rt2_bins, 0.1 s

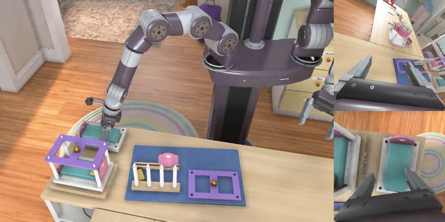R 224 -674 80, 0 -37 -93, -100 -2 0, 82. L 450 69 268, 67 -52 -53, -41 -85 32, 94. Base. Camera 1100 -484 1007, -72 6 -69, 8 100 0

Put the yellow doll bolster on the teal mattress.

0 133 133 130 127 128 141 43 128 128 128 128 128 128 0 128 128 128
